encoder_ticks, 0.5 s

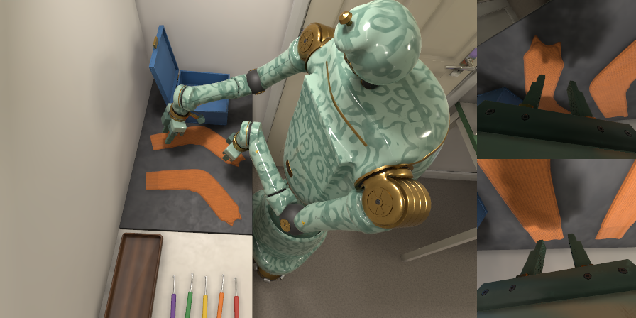R joints 26 26 -21 97 55 -98 46, 535 -260 69, 42 5 -90, -11 99 0, 40. L joints 28 -9 -68 96 48 -114 60, 312 -151 64, 22 -25 -94, 76 65 1, 40. Torso joints 361. Base. Camera 466 390 1007, -17 -47 -87, -98 19 8
2341,2339,1809,3154,2669,931,2571,40,2364,1947,1274,3135,2590,749,2734,40,361,0,0,2048

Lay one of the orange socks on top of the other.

2364,2306,1780,3024,2600,1052,2507,40,2388,1943,1240,3011,2532,914,2664,40,361,0,0,2048
